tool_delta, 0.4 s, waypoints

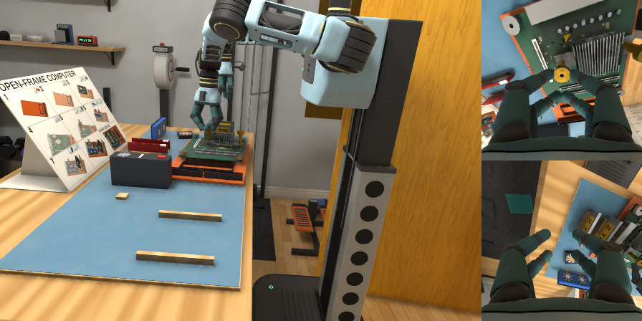R -61 228 1355, 0 100 -1, 31 -1 -95, 30, tips 19 -23 131, 19 23 131, -19 23 131, -19 -23 131. L -99 294 1085, -3 100 -8, 94 0 -34, 19, tips 18 17 131, 19 -17 131, -19 -7 127, -19 7 127. Base. Camera 396, 2 35 94, 100 -6 0

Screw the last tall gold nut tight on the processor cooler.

R500500500t500500500i500500499m500500500r500500500 L510484499511500628485t500492497i500513495m500502499r500498499 B500500500
